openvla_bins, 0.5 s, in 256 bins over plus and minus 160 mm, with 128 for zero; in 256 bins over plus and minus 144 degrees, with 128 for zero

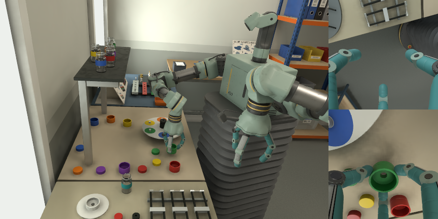R 36 181 1175, -7 89 44, 69 36 -62, 42, tips 0 -28 145, 26 15 146, -26 15 146. L 244 137 735, -7 89 45, -34 -44 83, 85, tips 0 50 147, 44 -25 147, -44 -25 147. Base. Camera 1539, 7 -89 -44

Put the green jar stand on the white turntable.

74 67 165 128 128 128 48 128 128 128 128 128 128 128 129 129 128 128 128 128 128 128 153 128 128 128 128 128 128 128 128 128 128 128 128
